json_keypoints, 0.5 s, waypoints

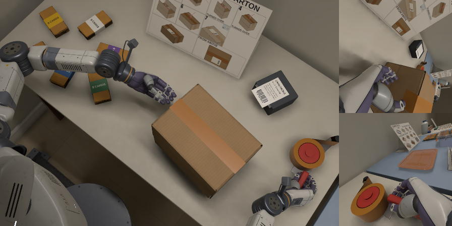R 762 -438 37, 69 36 -62, 46 -89 0, 17, tips 15 37 124, 21 70 125, 4 68 124, -12 65 121, -28 67 109. L 568 50 169, 9 -100 1, -60 -4 80, 55, tips 15 -12 124, 21 -82 125, 4 -82 125, -12 -83 122, -27 -84 109. Base. Camera 273 -303 1317, 22 25 -94, 76 -65 0
{"right": {"points": [678.5, -481.2, 112.0, 753.2, -421.3, 37.3, 770.5, -454.2, 37.4], "thumb": [14.7, 36.8, 124.5], "index": [21.3, 69.6, 125.2], "middle": [4.3, 68.3, 124.4], "ring": [-12.4, 64.7, 120.6], "little": [-27.6, 66.6, 109.0]}, "left": {"points": [557.4, 169.2, 167.2, 545.4, 48.1, 198.7, 590.1, 51.2, 138.6], "thumb": [14.9, -11.9, 124.4], "index": [21.0, -81.6, 125.5], "middle": [4.5, -82.0, 124.8], "ring": [-12.3, -82.7, 121.8], "little": [-27.4, -84.4, 109.0]}, "base": [0.0, 0.0, 0.000]}

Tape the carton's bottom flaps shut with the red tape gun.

{"right": {"points": [679.3, -481.2, 112.9, 750.3, -416.0, 37.3, 773.1, -459.5, 37.2], "thumb": [14.6, 27.1, 124.4], "index": [21.3, 76.9, 125.3], "middle": [4.3, 75.7, 124.5], "ring": [-12.4, 70.2, 120.7], "little": [-27.6, 73.8, 109.0]}, "left": {"points": [557.1, 169.4, 167.3, 545.0, 48.3, 198.8, 589.9, 51.4, 138.7], "thumb": [15.1, -12.1, 124.3], "index": [21.0, -81.4, 125.2], "ring": [-12.3, -82.6, 121.8]}, "base": [0.0, -0.1, 0.000]}
